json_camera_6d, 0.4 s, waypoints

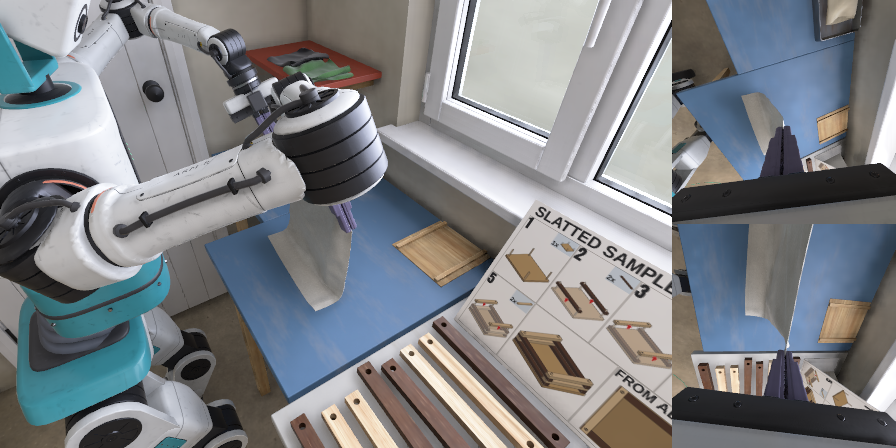R 22 -1 740, 34 78 53, 82 -52 24, 2. L -128 -164 919, 39 80 45, 85 -50 16, 2. Base. Camera 1452, -1 -77 -63
{"right": {"position": [0.022, -0.001, 0.740], "rotation": [-0.459, -0.354, 0.815, 0.820, -0.521, 0.236], "gripper": 0.002}, "left": {"position": [-0.128, -0.164, 0.919], "rotation": [-0.349, -0.319, 0.881, 0.850, -0.503, 0.155], "gripper": 0.002}, "base": [0.000, 0.000, 0.000]}

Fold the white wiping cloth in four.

{"right": {"position": [0.048, 0.007, 0.768], "rotation": [-0.451, -0.358, 0.818, 0.816, -0.537, 0.215], "gripper": 0.000}, "left": {"position": [-0.103, -0.156, 0.946], "rotation": [-0.339, -0.325, 0.883, 0.842, -0.523, 0.131], "gripper": 0.000}, "base": [0.000, 0.000, 0.000]}
